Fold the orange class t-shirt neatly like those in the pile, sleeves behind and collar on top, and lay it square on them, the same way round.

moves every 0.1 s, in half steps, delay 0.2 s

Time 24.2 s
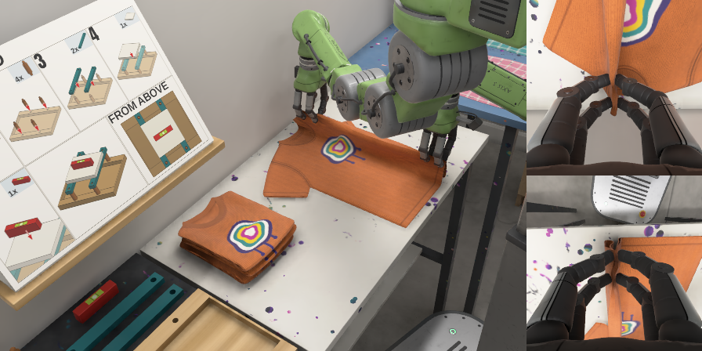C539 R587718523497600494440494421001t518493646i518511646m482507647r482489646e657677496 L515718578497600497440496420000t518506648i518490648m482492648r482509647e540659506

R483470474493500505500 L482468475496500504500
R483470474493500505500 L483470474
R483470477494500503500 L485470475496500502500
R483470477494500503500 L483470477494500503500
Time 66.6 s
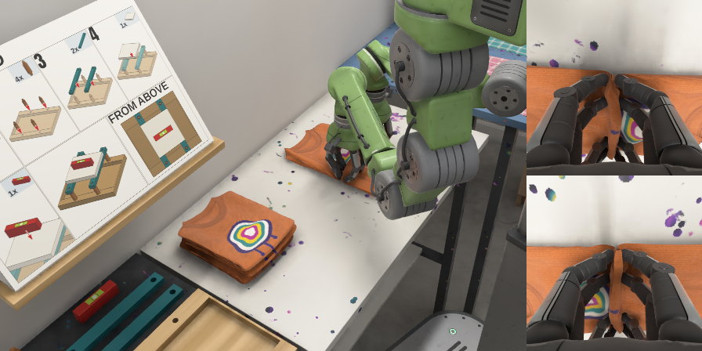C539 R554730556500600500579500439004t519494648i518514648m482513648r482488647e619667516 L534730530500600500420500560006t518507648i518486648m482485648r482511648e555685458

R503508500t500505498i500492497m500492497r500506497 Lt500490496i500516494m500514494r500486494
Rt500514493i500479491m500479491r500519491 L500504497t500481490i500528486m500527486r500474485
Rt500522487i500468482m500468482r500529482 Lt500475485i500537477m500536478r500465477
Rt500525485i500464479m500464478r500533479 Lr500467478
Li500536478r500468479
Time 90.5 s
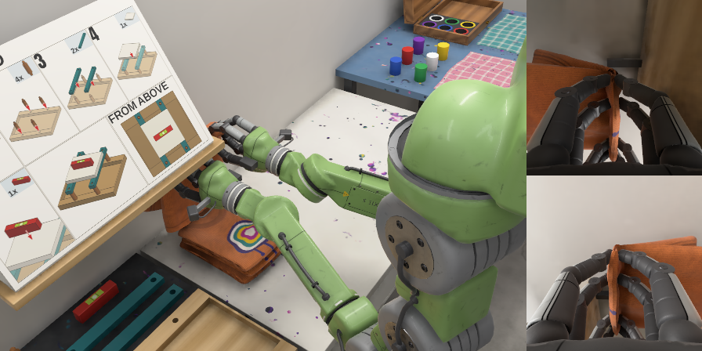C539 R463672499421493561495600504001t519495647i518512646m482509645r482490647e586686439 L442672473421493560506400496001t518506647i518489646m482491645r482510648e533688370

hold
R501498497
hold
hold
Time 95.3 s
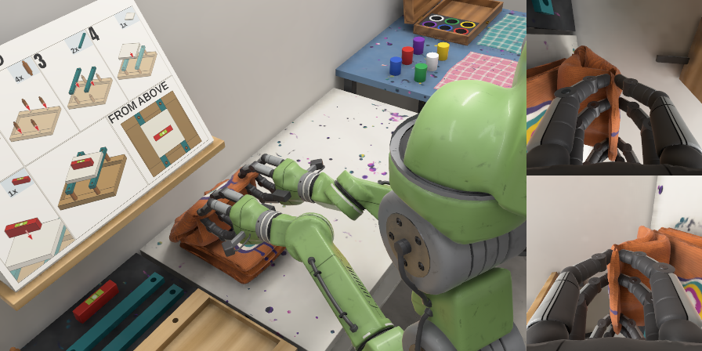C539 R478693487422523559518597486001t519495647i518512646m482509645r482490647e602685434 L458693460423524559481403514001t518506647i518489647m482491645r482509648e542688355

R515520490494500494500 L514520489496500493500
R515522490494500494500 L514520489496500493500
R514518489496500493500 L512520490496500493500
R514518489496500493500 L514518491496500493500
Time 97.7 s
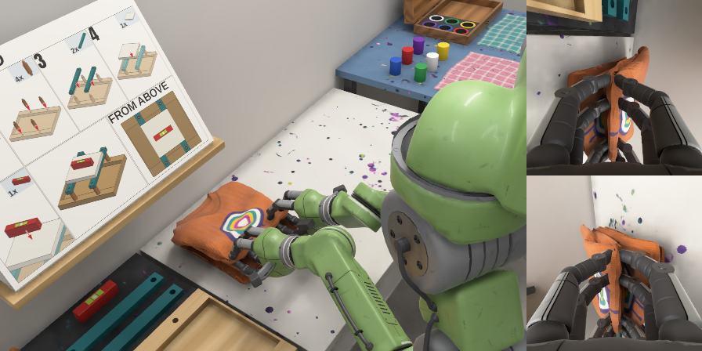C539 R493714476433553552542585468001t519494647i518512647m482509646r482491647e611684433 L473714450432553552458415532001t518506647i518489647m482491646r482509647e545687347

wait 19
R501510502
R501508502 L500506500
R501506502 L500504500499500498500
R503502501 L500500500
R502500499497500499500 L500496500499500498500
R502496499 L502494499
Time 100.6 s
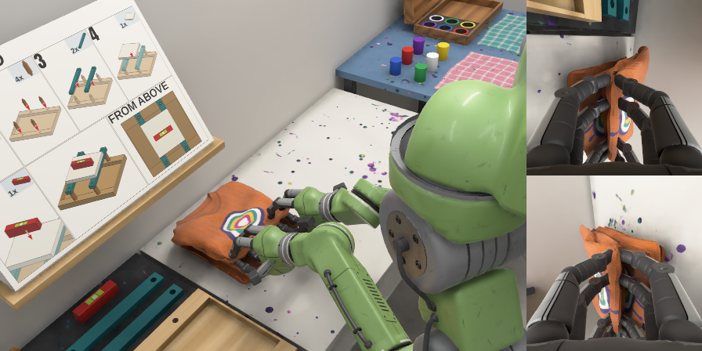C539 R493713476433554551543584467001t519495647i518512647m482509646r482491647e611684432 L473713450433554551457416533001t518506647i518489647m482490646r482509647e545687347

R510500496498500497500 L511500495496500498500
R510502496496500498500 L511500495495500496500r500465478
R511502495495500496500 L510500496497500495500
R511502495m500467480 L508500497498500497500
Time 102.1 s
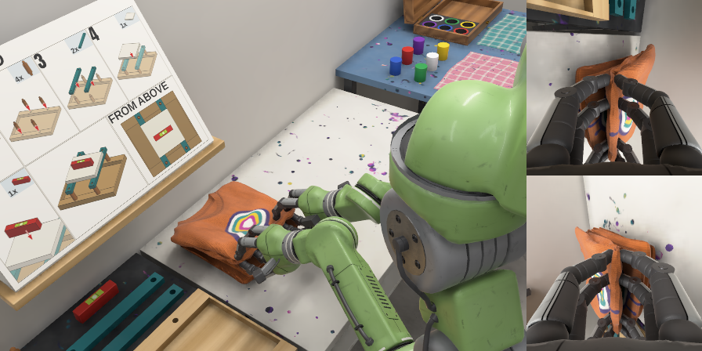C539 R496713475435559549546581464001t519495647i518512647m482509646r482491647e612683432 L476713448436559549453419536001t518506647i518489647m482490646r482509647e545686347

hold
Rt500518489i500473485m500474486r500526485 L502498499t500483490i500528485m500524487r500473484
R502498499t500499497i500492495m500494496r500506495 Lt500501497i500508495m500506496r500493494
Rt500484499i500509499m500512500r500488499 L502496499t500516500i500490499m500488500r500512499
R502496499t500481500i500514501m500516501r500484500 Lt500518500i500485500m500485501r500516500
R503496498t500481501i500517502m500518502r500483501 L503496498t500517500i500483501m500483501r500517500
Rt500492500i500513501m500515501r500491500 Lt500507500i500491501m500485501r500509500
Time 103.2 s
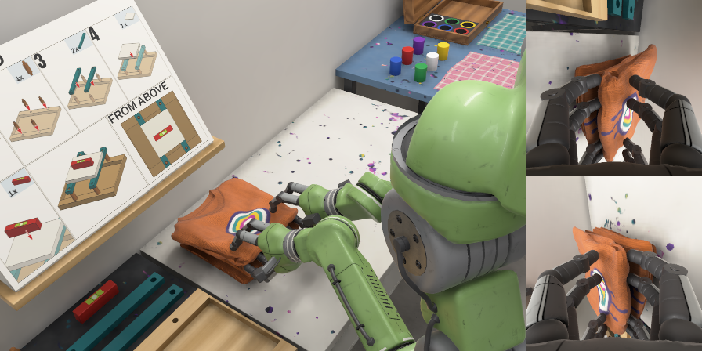C539 R496712474435558549546581464035t519473646i518525646m482525646r482474646e613683432 L476712448436559549454419536035t518526646i518475646m482475646r482526646e545686347

R507502496m500504501 L507500496t500496499i500508498m500505499r500493498
R508500495i500502500m500503501 L507500493t500492498i500515496m500513497r500487496
R508500495m500502501 L506500494t500491497i500516495m500516496r500486495
R508502495i500501501m500502501 L505498497t500504501i500495501m500499501r500506501
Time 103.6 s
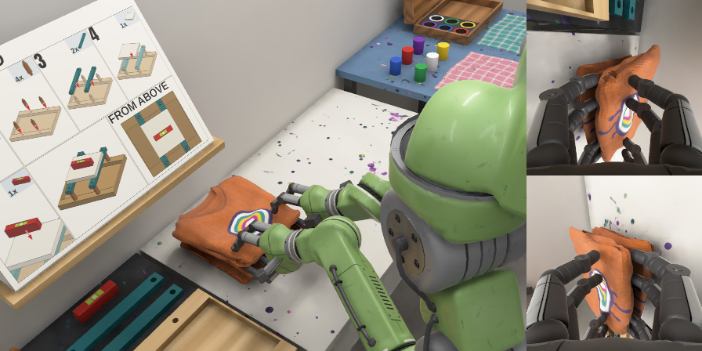C539 R497712474435558549546581464037t519475646i518528647m482529646r482475646e613682432 L477712447436559549453419536034t518524646i518474646m482472646r482524647e546686346

R507502496i500500501m500502501 L505496497t500507502i500490503
R507500496i500499501m500501501 L507496496
Lm500496501
Ri500498500m500500501
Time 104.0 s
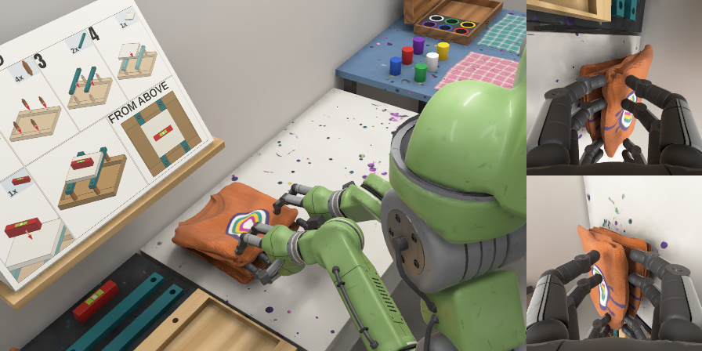C539 R498712473435559549546581464037t519475646i518528647m482528647r482475646e615682432 L478712447436559549453419536028t518523646i518479645m482479646r482521645e546686345

Rm500499500
Ri500498499m500499500
Rm500499500
R502498499m500498499 L503500498
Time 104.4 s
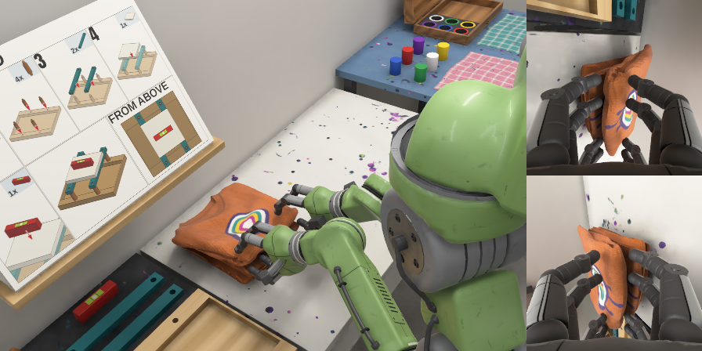C539 R499712473435559549546581464036t519475646i518527647m482528647r482475646e615682432 L479712446436559549453419536034t518525646i518475646m482475647r482525646e546686344

R507498493 L507498493
R514496489 L514496489501500502500
R517496487501500502500 L516496488
R517496489 L517496487
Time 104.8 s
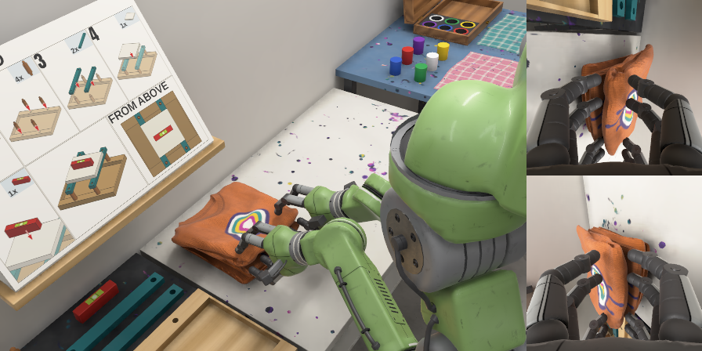C539 R499712472435559549546581464034t519475646i518525646m482526647r482475646e616682432 L479712446436559549453419536034t518525646i518475646m482475647r482525646e546686344

R516496488 L516496488501500502500
R519494488503500501500 L515494486
R523488492 L512488478503500501500
R529480498501502502500 L507480470
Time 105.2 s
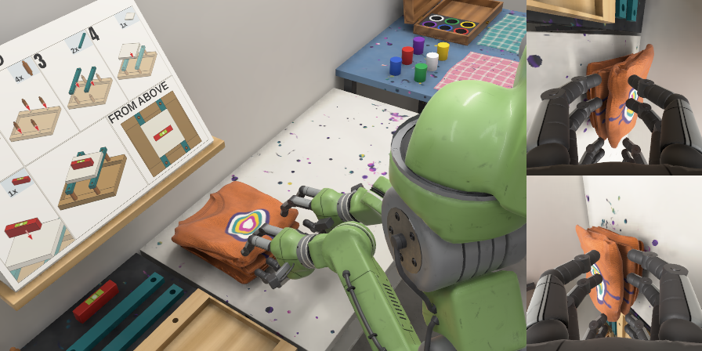C539 R502711470435558549546582465034t519475646i518525646m482525646r482475646e620681432 L482711443435558549454418536034t518525646i518475646m482475647r482525646e547685340

R531476500502500503500 L505476463501500502500
R529478501 L505478466
R519486500 L503486479501500502500
hold
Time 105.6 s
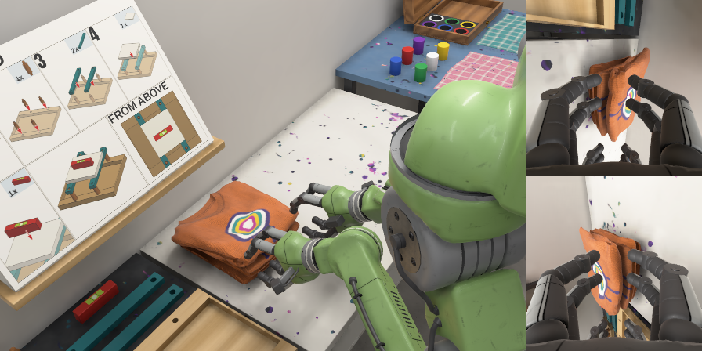C539 R507708469435557550545582465034t519475646i518525646m482525646r482475646e625680432 L484708439435557550455418535034t518525646i518475646m482475647r482525646e549683334

hold
hold
hold
R495498522t500503500i500497500m500497500r500503500 L477498498t500497500i500503500m500503500r500498500
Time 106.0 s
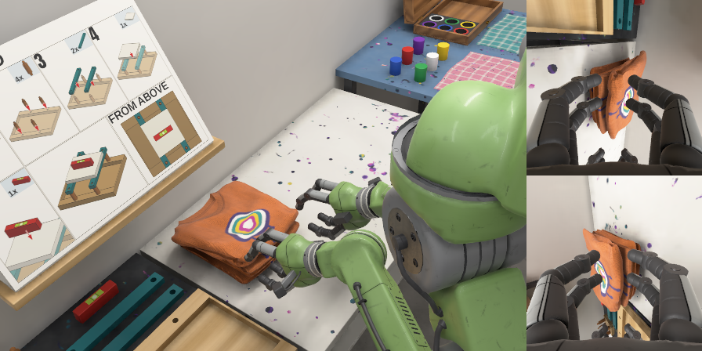C539 R510705469434556550544583466034t519475646i518525646m482525646r482475646e628679432 L484706435435556551455417534034t518525646i518475646m482475647r482525646e550682332

R489494542t500505500i500495500m500496500r500504500 L453494497t500496500i500504500m500505500r500496500
R484492553m500496500r500504500 L440492498t500496500i500504500
R484494553t500505500i500495500m500496500r500504500 L440492498t500496500i500504500m500505500r500496500
R482494554500498500500t500505500i500495500m500496500r500504500 L440494495500502500500t500496500i500504500m500505500r500496500
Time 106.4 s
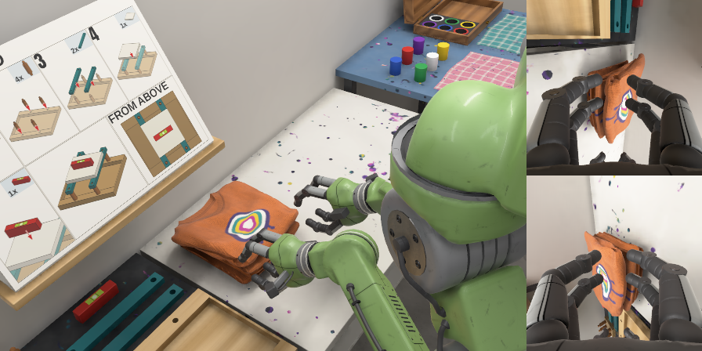C539 R509705473434556550545583466030t519477646i518523646m482523646r482477646e626679430 L480706435435556550455417534029t518523646i518477646m482477647r482523646e551683334

R484492553t500505500i500495500m500496500r500504500 L442494494t500496500i500504500m500505500r500496500
R484490553t500505500i500495500m500496500r500504500 L442492494t500496500i500504500m500505500r500496500
R484494550t500505500i500495500m500496500r500504500 L442494499t500496500i500504500m500505500r500496500
R475500547500498500500t500505500i500495500m500496500r500504500 L444498509499502503500t500496500i500504500m500505500r500496500
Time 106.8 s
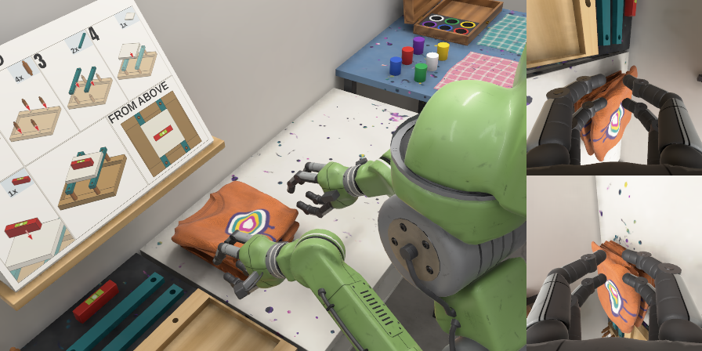C539 R505704484433556549545583466018t519483646i518517646m482519646r482481646e619680428 L467704435435556551456417535020t518518646i518482646m482483647r482519646e552684341

R465506539i500496500m500496500r500504500 L452506521t500496500i500504500m500504500r500496500
R460510537500498500500i500497500m500496500r500504500 L453512527500502500500t500496500i500504500r500496500
R459512536i500499500m500499500r500501500 L453512527r500496500
R460510535t500505499i500494498m500494498r500506498 L453510527499502498500t500496499i500507498m500508497r500494498
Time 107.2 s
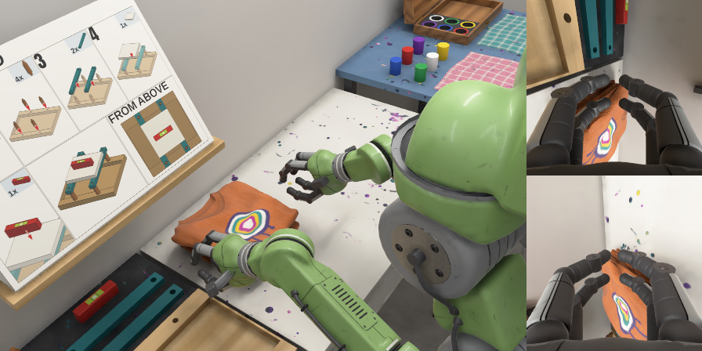C539 R501704493433556549545583467007t519489646i518512647m482515646r482485646e610682430 L457704436435556552457417535011t518513646i518486646m482488647r482515646e548685349

R462510534499498498500t499500500i500499500m500498500r500502500 L455510526t500499500i500501500m500501500r500499500
R461510536t500502499i500497499m500497499r500503499 L455508526t500497499i500504498m500504498r500496498
R460510535t500498501i500502501m500500501r500500501 L456510528500502500500t500501501i500498501m500497501r500501501
R460510535500498500500 L453510527m500497501
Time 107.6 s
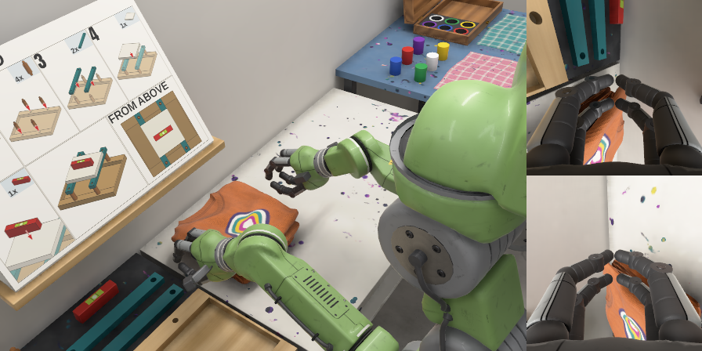C539 R491707502433557548546582467000t519492646i518508646m482510645r482490645e600683435 L446707442437557552456418536001t518509646i518492646m482493645r482509645e540686357

R462510534 L455510526499502498500t500502501
R468510528 L465510523
R474512519 L475512521
R479514516 L480514517
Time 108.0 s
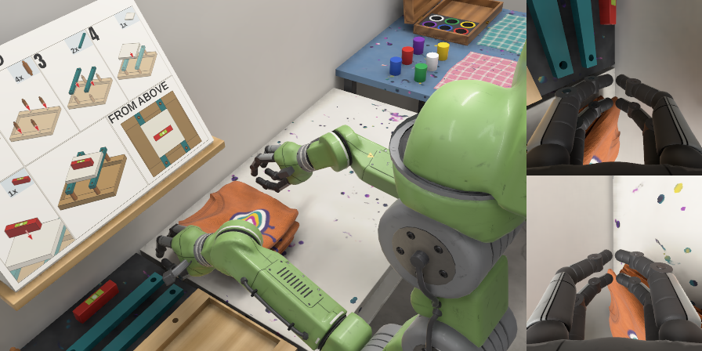C539 R482709509432557547547582467003t519490647i518509646m482510646r482490646e591682441 L436709448437557553456418537003t518509647i518490646m482491646r482510646e532685364

R480512513 L482512516
R478510514e485496510 L480512517e479506518
R480512513 L482512516
R488508510 L488506510
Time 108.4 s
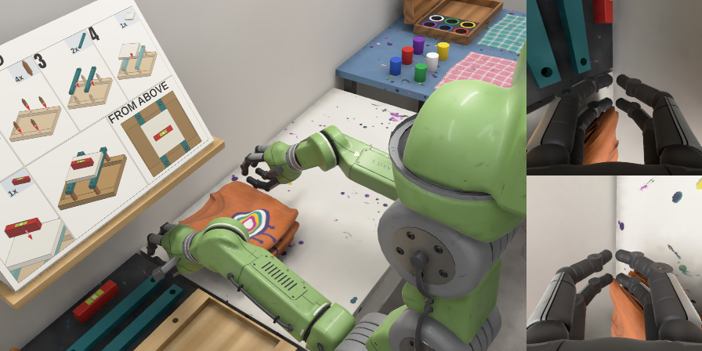C539 R478712513432557547547582467003t519490647i518510647m482510646r482490646e585682444 L431712452438558553456418537004t518510647i518490646m482490646r482510646e527685369

hold
hold
hold
hold
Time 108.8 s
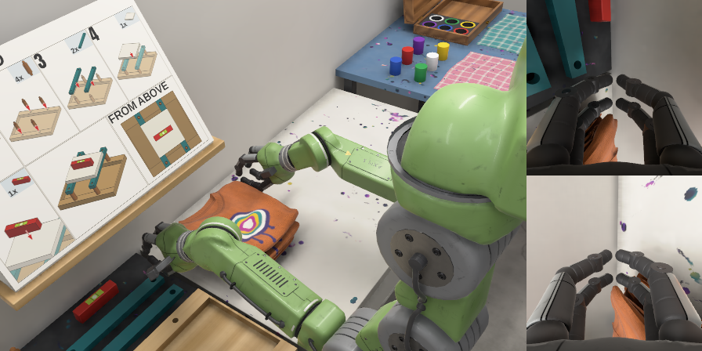C539 R474714516432557547547582467003t519490647i518510647m482510646r482490646e582681446 L428714455438558553456418537004t518510647i518490646m482490646r482510646e524685371

hold
R498500497 L504500502
R496500493 L506500506
R496498490 L510498508
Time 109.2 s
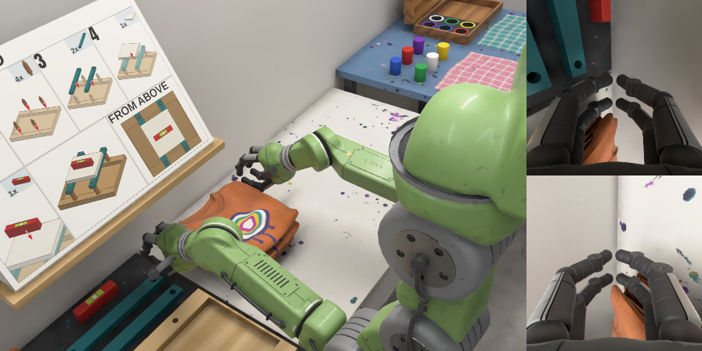C539 R474714515432557547547582467003t519490647i518510647m482510646r482490646e582681446 L428714455438558553456418537004t518510647i518490646m482490646r482510646e525685371

R496498490 L510498508
R496498490 L509498506
R495498492 L507498507
R496498493 L507498507
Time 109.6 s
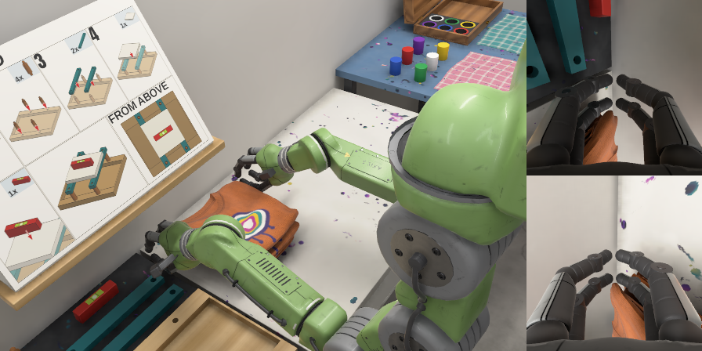C539 R473714514432557547547582467003t519490647i518510647m482510646r482490646e582681446 L429714456438558553456418537004t518510647i518490646m482490646r482510646e525685371

R497498492 L507498507
R497498492 L507500507
R496498490 L510498508
R495498492 L510498508
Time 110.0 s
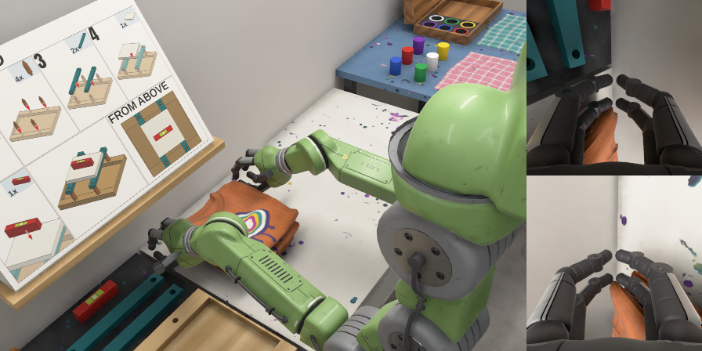C539 R472714513432557547547582467003t519490647i518510647m482510646r482490646e582681445 L430714458438558553456418537004t518510647i518490646m482490646r482510646e525685372

R496498490 L509498506
R497498492 L507498507
R496498493 L507500507
R495498492 L507498507
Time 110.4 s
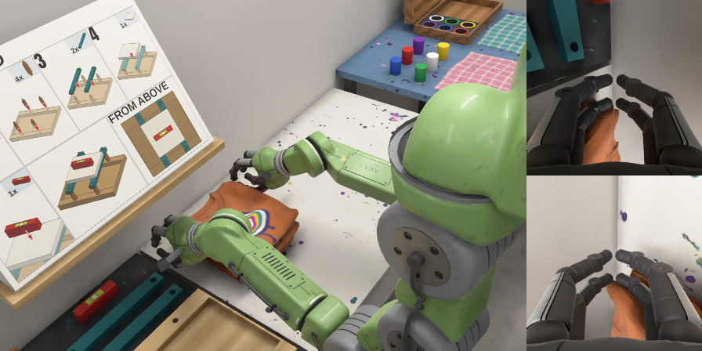C539 R471714511432557547547582467003t519490647i518510647m482510646r482490646e581681445 L432714460438558553456418537004t518510647i518490646m482490646r482510646e525685372

R496498490 L509498506
R496498490m500501500 L510498508
R496498490 L510498508
R495498492 L507498507
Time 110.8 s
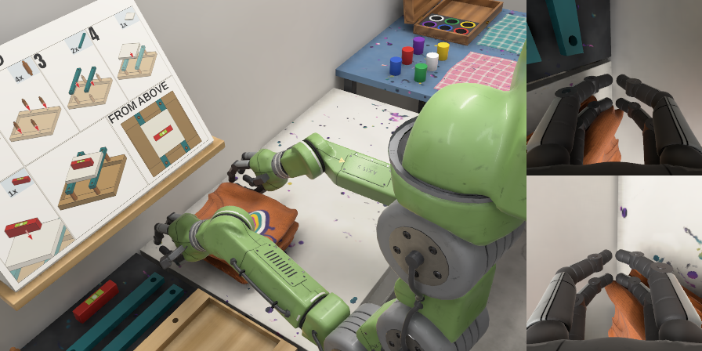C539 R470714510432557547547582467003t519490647i518510647m482509646r482490646e581681445 L433714462438558553456418537004t518510647i518490646m482490646r482510646e525685373

R496498493 L506498506
R496498493m500501501 L505500504
hold
hold
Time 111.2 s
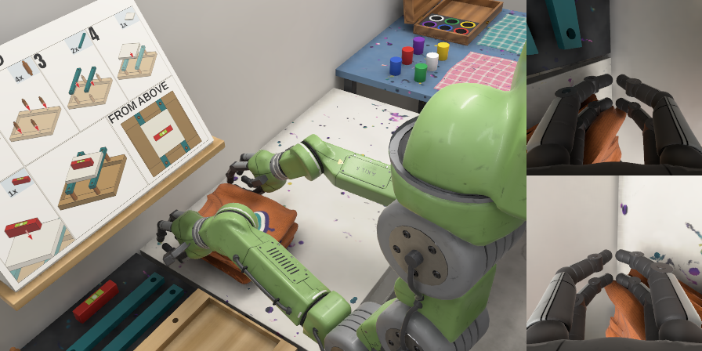C539 R469714509433557547547582468003t519490647i518510647m482510646r482490646e580681445 L434714463438558553456418538004t518510647i518490646m482491646r482510646e525685373

R502500499 L502500499
Lm500498501
hold
R502498499500500500500
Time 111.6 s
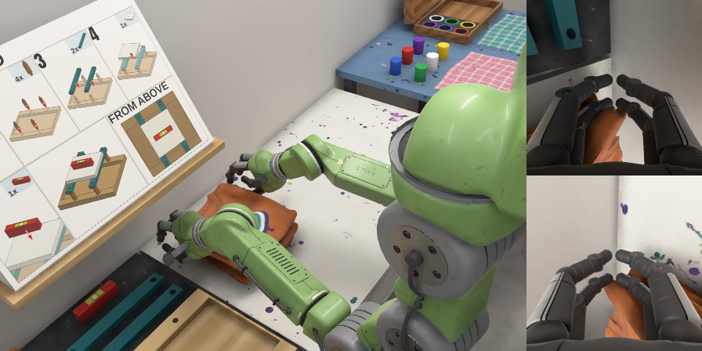C539 R469714509432557546547582468003t519490647i518510647m482509647r482490646e580681445 L434714463438558553456418538004t518510647i518490646m482491646r482510646e525685373

hold
Rm500502500
L502498499
R503498501 L500498496
R508498505 L497498492
R509498506 L495498489501500502500
R508498509m500499500 L495498489
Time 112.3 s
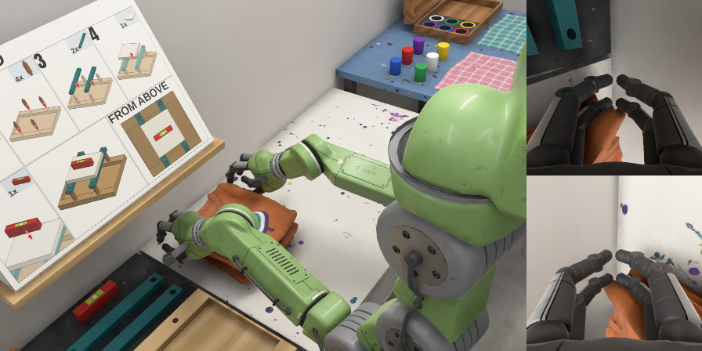C539 R469714509432557546547582468003t519490647i518510647m482510646r482490646e580681445 L434714463438558553456418538004t518510647i518490646m482490647r482510646e525685373

R508498509m500499500 L495498489m500501499
R510498508 L494496490
R513496509 L493496485
R515496509500502500500 L493496481500498500500
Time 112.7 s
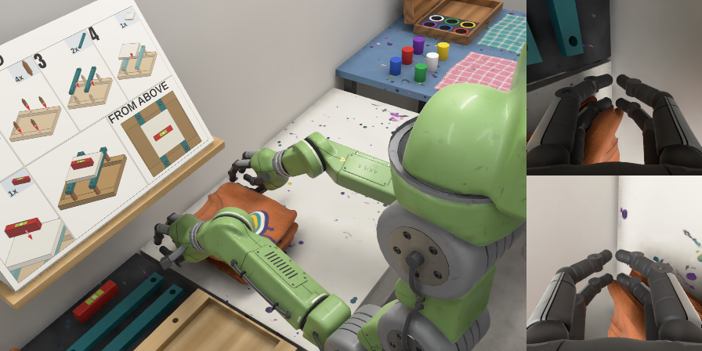C539 R470714511432557546547582468003t519490647i518510647m482510647r482490646e581681445 L433714461438557553457418537004t518510647i518490646m482489647r482510646e526685372

R516498511 L492496479
R516498511 L492494479
R517496513500502500500 L493496481500498500500
R516494511 L493496481
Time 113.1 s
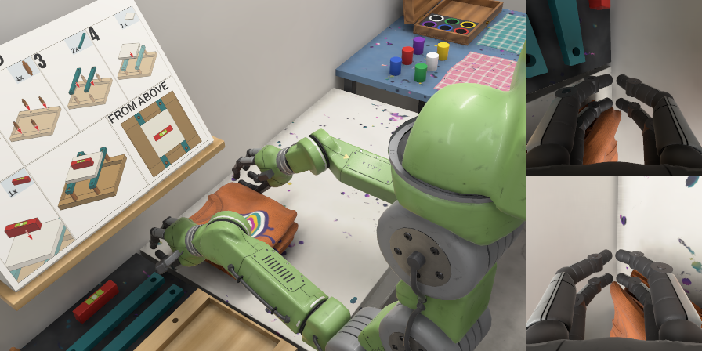C539 R473713513433557547547582467003t519490647i518510647m482510647r482490646e582681445 L431714458437557553456418537004t518510647i518490646m482491646r482510646e526685371

R512496507 L496498486
hold
hold
hold
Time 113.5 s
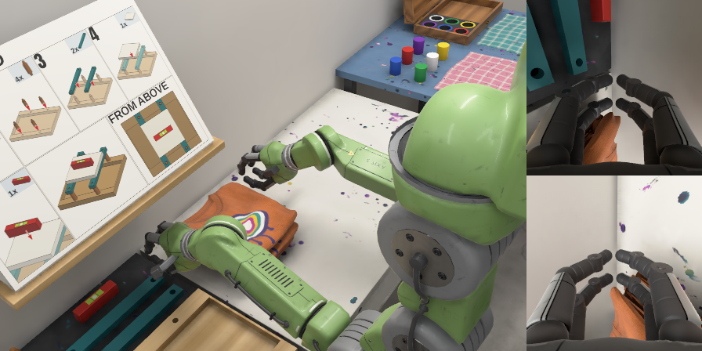C539 R476713515433557547547582467003t519490647i518510647m482510647r482490646e584681445 L429713454437557552456418537004t518510647i518490646m482491646r482510646e526686370

hold
R514490491499502498500t500498500i500502500m500502500r500498500 L512488490500498500500t500502500i500498500m500497500r500502500
R525480484t500492500i500508500m500507500r500492500 L521478482499498498500t500508500i500492500m500492500r500508500
R531472478499502498500t500487500i500513500m500513500r500487500 L528472477499498498500t500513500i500487500m500486500r500513500
R531474478t500484500i500517500m500516500r500483500 L528474477499498498500t500516500i500483501m500483501r500517501
